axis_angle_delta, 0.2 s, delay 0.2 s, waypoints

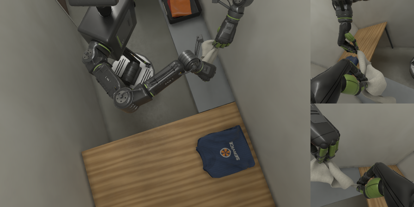R 571 -48 415, -2 24 -97, 100 9 0, 0, tips 15 38 125, 22 50 126, 8 47 125, -13 47 122, -28 49 109. L 572 107 418, 0 1 -100, -8 100 1, 0, tips 15 -38 125, 22 -50 126, 7 -50 127, -12 -47 122, -27 -49 109. Base. Camera 450 -398 1218, -5 12 -99, 92 40 0

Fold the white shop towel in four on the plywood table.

right position: 0.0 0.0 0.0; rotation: 0.97 0.19 -0.12 0.5; gripper: 0.0; thumb: 0.5 3.8 -2.0; index: -0.4 -2.2 -1.1; middle: -0.3 -0.9 -0.5; ring: 0.0 0.0 0.0; little: 0.0 0.0 0.0
left position: 0.0 0.1 0.1; rotation: -0.74 -0.27 0.61 0.4; thumb: 0.5 -3.8 -1.9; index: -0.3 2.1 -1.0; middle: -0.2 -0.7 0.0; ring: 0.1 -0.7 0.0; little: -0.1 -0.6 0.0
